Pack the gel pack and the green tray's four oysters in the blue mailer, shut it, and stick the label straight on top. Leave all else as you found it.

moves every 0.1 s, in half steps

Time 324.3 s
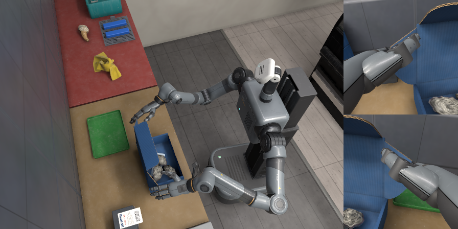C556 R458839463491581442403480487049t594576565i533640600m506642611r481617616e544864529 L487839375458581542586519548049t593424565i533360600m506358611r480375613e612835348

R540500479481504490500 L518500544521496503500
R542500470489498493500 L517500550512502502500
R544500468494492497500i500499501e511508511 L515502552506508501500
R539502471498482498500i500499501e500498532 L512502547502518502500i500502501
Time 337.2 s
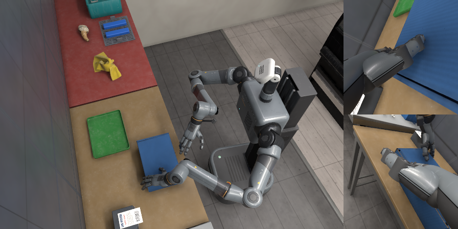C556 R522854442508600498438503421052t594575565i533642598m506646607r481617616e530839548 L474865379495598479596499471056t600431566i533359599m506358611r480374613e584830354

R507492519 Lt499497494i500502501
Lt493493503
R500500500 Lt491493507i500503502
Li500502503
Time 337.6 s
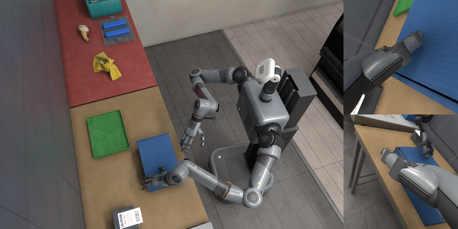C556 R523853445508600498438504421050t594575565i533642598m506643611r481617616e531839550 L474865379495597478596498471051t597427563i533360599m506358611r480374613e584830354

L502496500i499504505
L500478502500500498500t498499501
L503458506501500494500i499504505
L522450515511502489500i500500501
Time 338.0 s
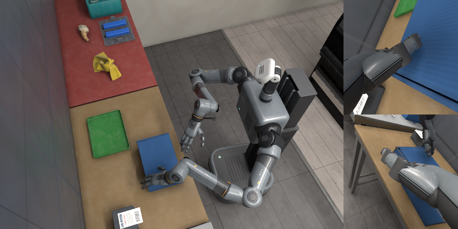C556 R523853445508600498438504421050t594575565i533642598m506643611r481617616e531839550 L474860380497598479596497471048t593425565i533364604m506358611r480374613e583828355

L548454526518504484500i500497497
L563460532521504479500t499499500i500497496
L569466535525504477500i501495495
L569472535527502476500
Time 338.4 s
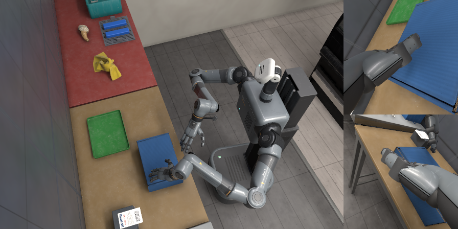C556 R523853445508600498438504421050t594575565i533642598m506643611r481617616e531839550 L487852387511599494594488467048t592424565i533362603m506358611r480374613e586824352

L569474537525502477500t499500500i501495495
L569476537523504477500t499500500i500498497e523484489
L567482536521504479500t498500500i500500499
L556494529514500486500i500502502
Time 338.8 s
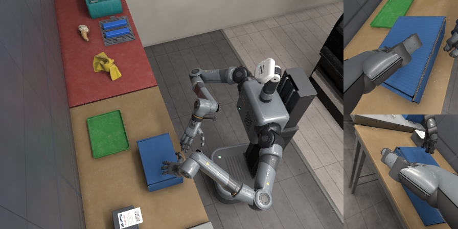C556 R523853445508600498438504421050t594575565i533642598m506643611r481617616e531839550 L503847395527596510590479462049t591424565i533359598m506358611r480374613e592821349

L545510522507500493500
L528520516t499500500
L511524507t499500500
L504524501t501500500
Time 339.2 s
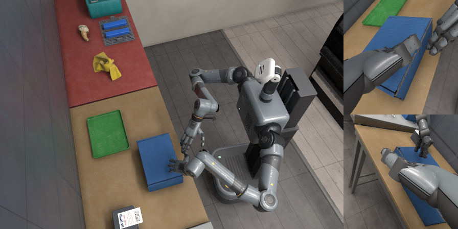C556 R523853445508600498438504421050t594575565i533642598m506643611r481617616e531839550 L510850399529595513589478461048t589424565i533360600m506358611r480374613e597822348

L502524502
L502524502
L502524502t501500500
L502516500
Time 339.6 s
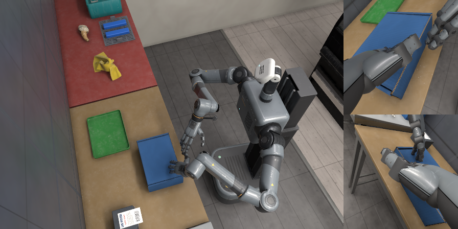C556 R523853445508600498438504421050t594575565i533642598m506643611r481617616e531839550 L510855399529595513590478461048t591424565i533360600m506358611r480374613e598823348

hold
L500508500
hold
Lt499500500
hold
L500504500t499500500
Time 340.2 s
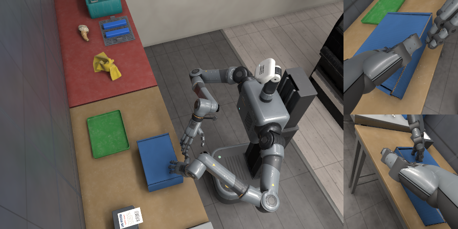C556 R523853445508600498438504421050t594575565i533642598m506643611r481617616e531839550 L510855399528595513590479461048t591424565i533360600m506358611r480373613e599823348

L496492497t498499500
L489474493t499500500
L485456492t499500500r500501501
L487448492500498498500t501500500
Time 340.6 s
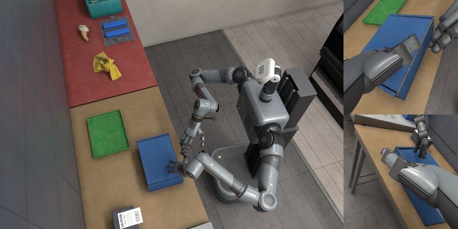C556 R523853445508600498438504421050t594575565i533642598m506643611r481617616e531839550 L508850398529595514589478461048t589423565i533360600m506358611r480374613e596822348

L489454493t502500500
L491468493
L496484497
hold
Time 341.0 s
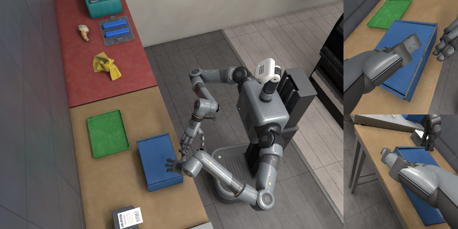C556 R523853445508600498438504421050t594575565i533642598m506643611r481617616e531839550 L506842397530594514590477462048t591423565i533360600m506358611r480375614e593820349

hold
R492488503500498502500 L495482491499498506500t502509508i498516513m500524511r502524508
R483478506502494502500 L489468479498494512500t496526527i495548524m500544513r506568496
R467478510504488501500 L481480466497488521500t480539543i495549521m500541510r506580461
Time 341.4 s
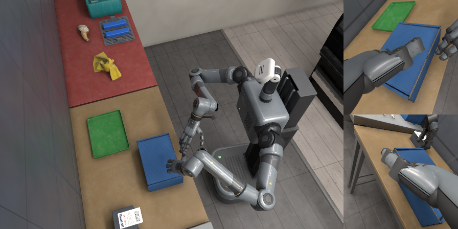C556 R521850445508600499440504420050t594575565i533642598m506643611r481617616e530837550 L505839394525596513591481464036t592434576i531380615m506382622r483407622e594819348

R453484514504482503500 L476500455497484527500t454543545i496535510r504553445
R444488519504480503500 L471512447496482531500t429538532i498518502m500511501
R436492522505478505500 L469518446494482531500t444524515i499512500m500511500
R433496525505478505500 L467522446494484531500t468523503i499511500m500512500
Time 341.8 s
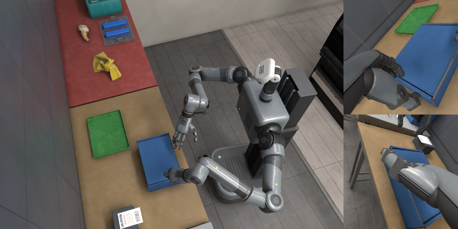C556 R509848450504600504453505412050t594575565i533642598m506643611r481617616e530833552 L498841383502599512597501477053t526482624i527418625m506408625r487460568e603819346

R433496525505478505500 L466524444496482533500t491516499i499511500m500512500e540510497
R433496527507478505500 L466526442496482533500i500505500m500512500e536510497
R435496527507478505500 L464528444496482531500i500505500m500512500e526524501
R435496527505478505500 L463528446496482531500t500495500m500501499
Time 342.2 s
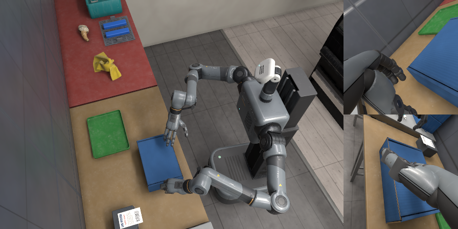C556 R494847456500600509468508406050t594575565i533642598m506643611r481617616e529830553 L489846371477597508597524489055t517498623i526428625m506424625r487460567e610823346

R433496527505480505500 L461526449494482533500t500481499i499509498m500503498r500500498
R435498527505480505500 L463526450494480533500t500495500i500501500m500505500r500500499
R437498526505478505500 L464526454496480533500t500495500i500498500m500504501
R435498527505478505500 L464524458496482531500t500495500m500503501r500500501
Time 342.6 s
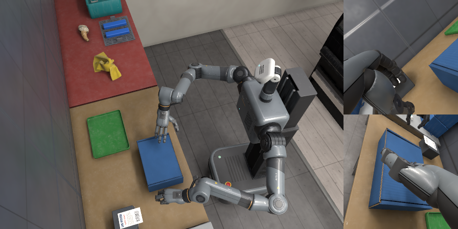C556 R479846462494599512484511402050t594575565i533642598m506643611r481617616e528827551 L480851360453588500588547501042t517488624i525431624m506428624r487460566e612836349

R433498527507478505500 L463524463496480531500t500490500
R435498527507478505500 L464522468494478531500t500490499i500504499m500505498r500500499
R439498526505478505500 L464522472494478529500t501479495i499511497m500511496r500500497
R447498523505480505500 L462520473496478529500t500497500i500499500m500499500r500500501
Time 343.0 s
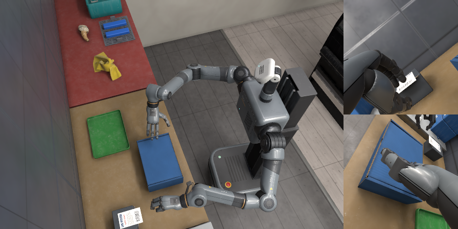C556 R465846468489598515500515401050t594575565i533642598m506643611r481617616e525822546 L471855352436576489575565512023t517474622i525435623m506434623r487460565e607857361

R456498518505482505500 L461522477495478527500t500494499i500500501m500501500r500500501
R468500514504486503500 L463528483496484519500t499508502i501494502m500494502r500500502
R475500511503492504500 L466526488498490512500
R489498506500496502500 L479514493i500497500
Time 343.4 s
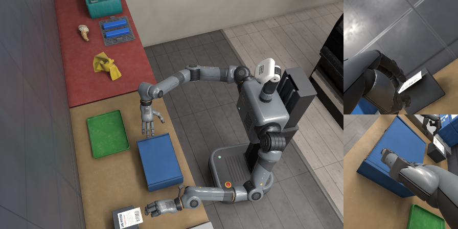C556 R456846471485598516510518402050t594575565i533642598m506643611r481617616e523819541 L463860347427565479562576518027t517475623i525431625m506431624r487460567e597870378

R498498502 Lt500502501
hold
hold
L484502498
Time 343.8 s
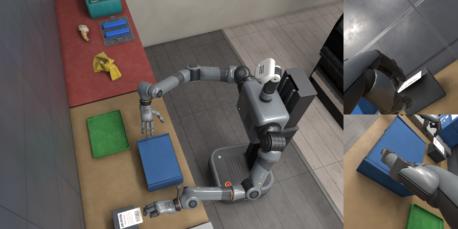C556 R456846471484597516511518402050t594575565i533642598m506643611r481617616e523819541 L462861347427564479562577518030t517477624i526430624m506430624r487460567e596871379

L465504495
L459502493
L465500493
L469498492
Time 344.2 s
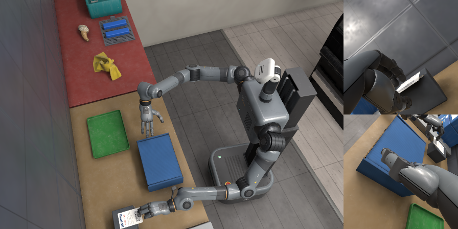C556 R456846471484597516511518402050t594575565i533642598m506643611r481617616e523819541 L454862346427564479562577518030t517477624i526430624m506430624r487460567e588868380

L475500491
L485500496
hold
hold
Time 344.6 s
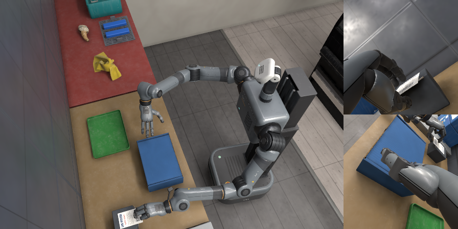C556 R456846471485597516511518402050t594575565i533642598m506643611r481617616e523819541 L450862345427564478562577518030t517477624i526430624m506430624r487460567e584867381

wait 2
Lt500496500i500502500m500502500
Lt500494500i500504500m500504500
Lt500494500m500504500
Lt500495500i500504500m500504500
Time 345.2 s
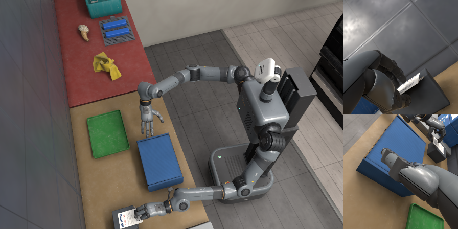C556 R456846471484597516511518402050t594575565i533642598m506643611r481617616e523819541 L450861345427564478562577518022t517472624i525433624m506433624r487460567e584867381

Lt500495500i500504500m500504500
Lt500495500i500504500m500504500
Lt500495500i500504500m500504500
Lt500495500i500504500m500504500
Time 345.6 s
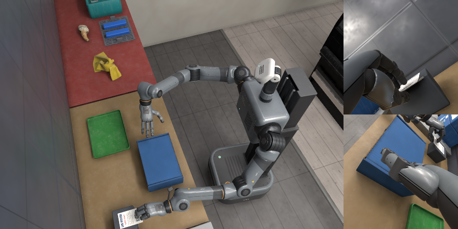C556 R456846471484597516511518402050t594575565i533642598m506643611r481617616e523819541 L450862345427564478562577518011t517466624i525438624m506438624r487460567e584867381

Lt500495500i500504500m500504500
Lt500495500i500505500m500505500
Lt500495500i500505500m500505500
Li500505500m500499500
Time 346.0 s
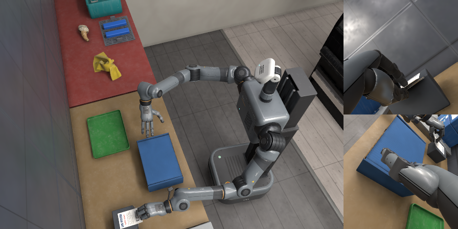C556 R456846471484597516511518402050t594575565i533642598m506643611r481617616e523819541 L451861345426564478562577518003t517461624i524442625m506442625r487460567e584867381

Lt501496498i500501499m500501499
Lt501492497i500503498m500504498r500500498
Lt501488495i500506497m500507497r500500497
Lt501490496
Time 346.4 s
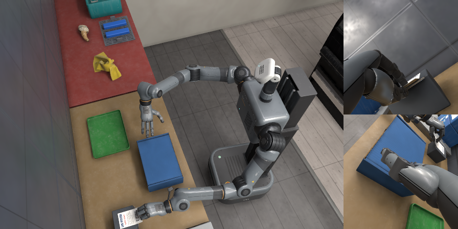C556 R456846471484597516511518402050t594575565i533642598m506643611r481617616e523819541 L450861345426564478561577518000t517458623i524442624m506442625r487460565e584867381

L500500500r500500497
L500492500t501492497r500500497
L502480500r500500497
L504470501r500500497
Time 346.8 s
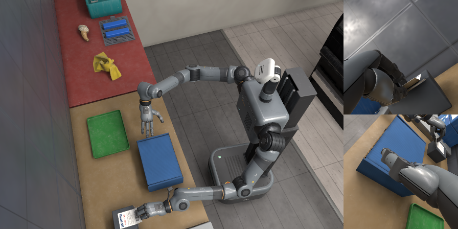C556 R456846471485598516511518402050t594575565i533642598m506643611r481617616e523819541 L450860344427564478562577518000t517457623i524443624m506443624r487460561e584866380

L508460503r500500497
L515454504
L517450504r500499498
L517442506r500499498
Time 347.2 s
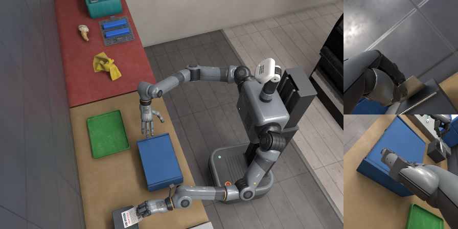C556 R456846471484597516511518402050t594575565i533642598m506643611r481617616e523819541 L453850345427564478562577518000t517457622i524444624m506444624r487459558e586864375

L519432508
L520418517
L518414532r500498499
L520440560e503492490
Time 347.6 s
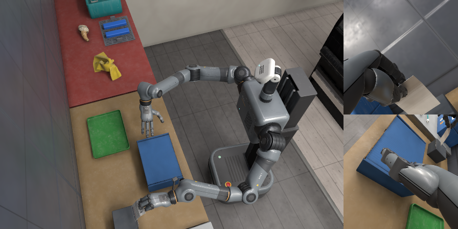C556 R456846471484597516511518402050t594575565i533642598m506643611r481617616e523819541 L457833349427564478562577518000t517457622i524444624m506444624r487458557e588859370

L523472586500502500500
L525494598
L525500602
L526502604500502500500
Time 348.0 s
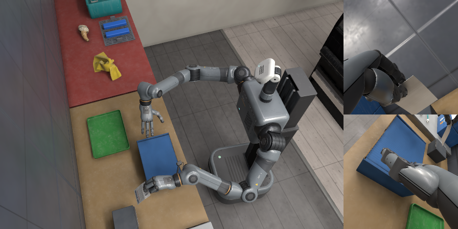C556 R456846471485597516511518402050t594575565i533642598m506643611r481617616e523819541 L463830370426564479562577518000t517457622i524444624m506444624r486457556e589864374

L525502602
R500500500 L525502602
L525502602500502500500e494520533
L525502602e492516533
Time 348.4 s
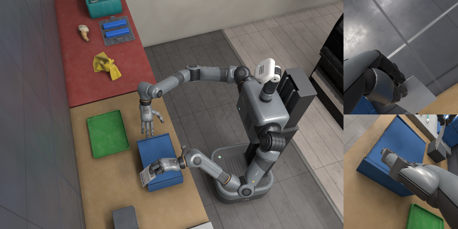C556 R456846471485597516511518402050t594575565i533642598m506643611r481617616e523819541 L469830392426564480562577517000t517457622i524444624m506444624r486457556e589870383

L525502600500502498500
L525502602
L525506598500502500500
L520522576
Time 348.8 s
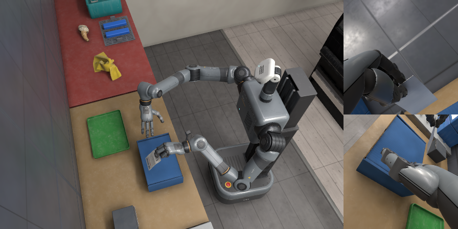C556 R456846471485597516511518402050t594575565i533642598m506643611r481617616e523819541 L475831415426564480562577516000t517457622i524444624m506444624r486457556e587874392

L517542550
L514552526t501494498i500506498e531516506
L513552508
L514548502
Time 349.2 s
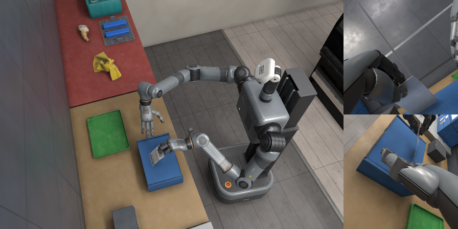C556 R456846471485597516511518402050t594575565i533642598m506643611r481617616e523819541 L478841422426564481562577516000t517457622i524444624m506444624r486457556e593878395

L515542504
L515536506
L515532504
L514530502
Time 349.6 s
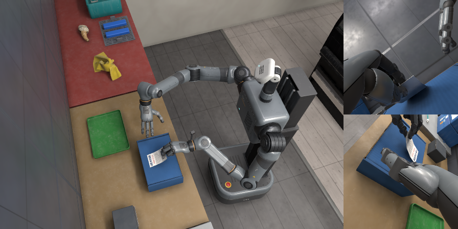C556 R456846471485598516511518402050t594575565i533642598m506643611r481617616e523819541 L481849423426564481562577516000t517457622i524444624m506444624r486457556e600880395

L512530502
L508518503
hold
hold
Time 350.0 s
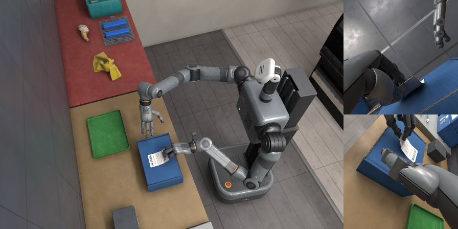C556 R456846471485597516511518402050t594575565i533642598m506643611r481617616e523819541 L483853423426564481562577516000t517457622i524444624m506444624r486457556e603881395

hold
R501504476500496502500
R501508447501492504500
R504512421501488506500e493494450
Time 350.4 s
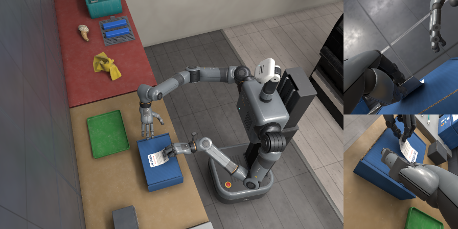C556 R456847466483597516513518403050t594575565i533642598m506643611r481617616e522819537 L483853423426564481562577516000t517457622i524444624m506444624r486457556e603881395

R506516408499486508500e492494441
R506518406499486508500e498496436
R509522412499488506500
R511528432 L500500500
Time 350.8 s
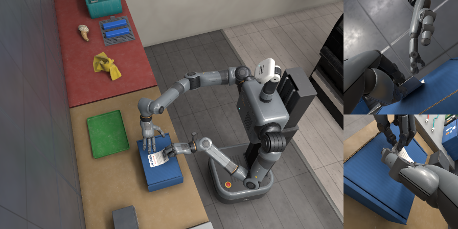C556 R457851446477596513522519404050t594575565i533642598m506643611r481617616e521818523 L483853423426564481562577516000t517457622i524444624m506444624r486457556e603881395

R510532454
R505532477
R501526494
R500514500
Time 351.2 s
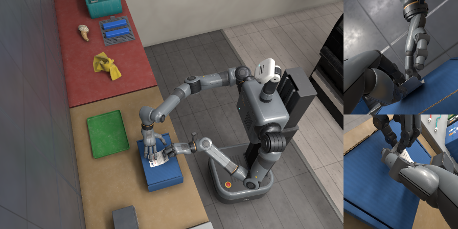C556 R458857439476596513523518404050t594575565i533642598m506643610r481617616e522821518 L483853423426564481562577516000t517457623i524444624m506444624r486457556e603881395

Rm500499501
Rm500497502
Rm500496503
Rm500496503
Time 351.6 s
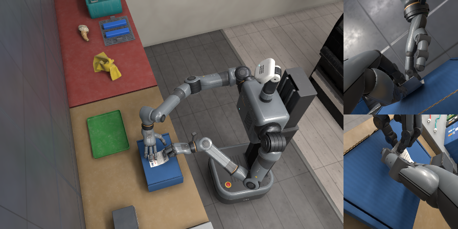C556 R458858439476596512523517404050t594575565i533642598m506643611r481617616e522821519 L483853423426564481562577516000t517457623i524444624m506444624r486457556e603881395

Rm500496503
Lt500496499i500504499m500503499
Rm500496504 Lt500499500i500501500m500501500
Lt500501500i500499500m500499500
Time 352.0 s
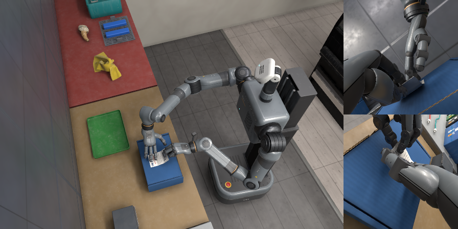C556 R459857439476596511523517404050t594575565i533642598m506642611r481617616e522821519 L483853423426564481562577516000t517458623i524444624m506444624r486457556e603881395

Lt500501500i500498500
R500506502m500497503 Lt500502500i500498500m500498500
Rm500497502 Lt500503500i500497500m500497500
Rm500499500 Lt500508500i501494500m500494500r500501502
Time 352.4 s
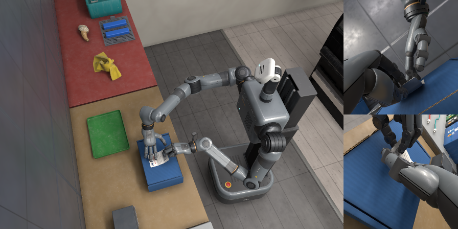C556 R459857439476596511523517404050t594575565i533642598m506642612r481617616e522821519 L483853423426564481562577516001t517460623i525442624m506442624r486457556e603881395

Rm500501498 Lt500511500r500502505
Rm500501498 Lt500511500r500503506
Rm500501498 Lt500509500r500502507
Rm500499500 Lt500506500r500501505
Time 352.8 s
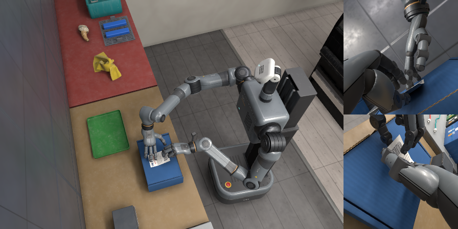C556 R458858439476596512523517404051t594575565i533642598m506643609r481617616e522821519 L483854423426564481562577516018t517471623i525437624m506437624r487460563e603881395

Rm500498502 Lm500499501r500500504
Rm500496506 L502496500t500502501
Rm500495506 L502494502t500501501
Rm500495506 L504494501t500499501
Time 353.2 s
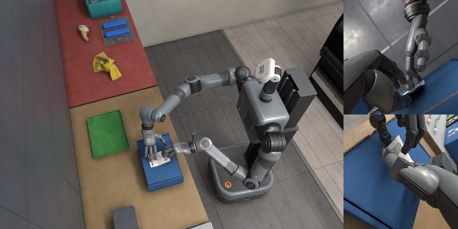C556 R459857439476596511523517404050t594575565i533642598m506643611r481617616e522821519 L483853423426564481562577516021t517474624i525437624m506436625r487460567e603881395

Rm500494505 L519496506t500498500
Rm500495503 L536496509t500498500e523502493
R499506504504500501500m500501498 L556492511t500498500
Rm500504495 L565492506t500498500
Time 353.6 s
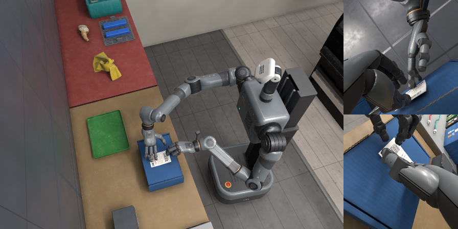C556 R459857439475596511523517404050t594575565i533642598m506643611r481617616e522821519 L490852425426564481562577516019t517472624i525437624m506436625r487460567e608881394

Rm500503496 L572504499500496500500
Rm500501498 L574522494500494500500
R502502500m500498501 L549548490e569494487
Rm500495505 L516566486e548492484
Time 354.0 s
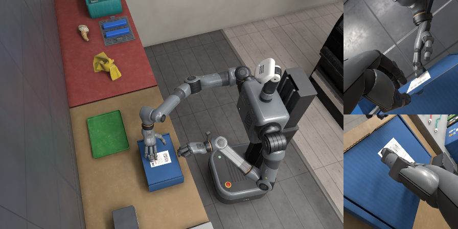C556 R459858440475596512523518404051t594575565i533642598m506645608r481617616e522821519 L505856424426564479561577518018t517471624i525437624m506436625r487460567e624881393

Rm500493507 L494560487500498498500e525494491
Rm500495506 L487542492
Rm500495506 L489524495500500500500
Rm500494506 Li500499501
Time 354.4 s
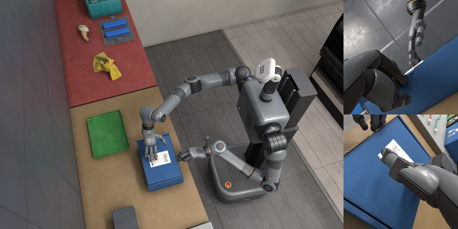C556 R459857439475596512523518404050t594575565i533642598m506643612r481617616e522821519 L504865422426564478561577518016t517471624i525437624m506438624r487460567e627880392

Rm500494505 Lm500497501
Rm500499500
Rm500505494 Li500499500m500496501
R500506502
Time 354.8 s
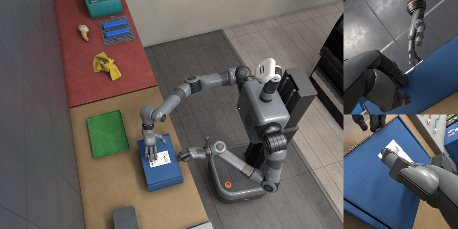C556 R459857439475596512523517404051t594575565i533642598m506644610r481617616e522821519 L504865422426564478561577518017t517471624i525437625m506438624r487460567e627880392

R513504504m500505494
R525502509m500500498
R534500512m500496503 Lm500498501
R540502511m500495505
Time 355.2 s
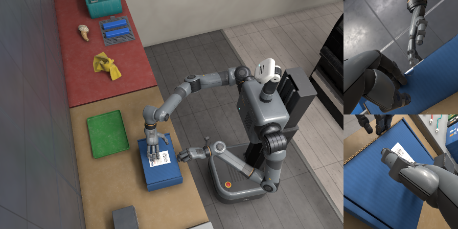C556 R462858441475596513521518404052t594575565i533642598m506646607r481617617e522824524 L504865422426564478561577518016t517471624i525438624m506438623r487460567e627880392

R548504510
R553504507m500495506 Lm500493503
R557506505m500495506 Li501491503m500490504
R549506506m500494506 Li501491503m500490504
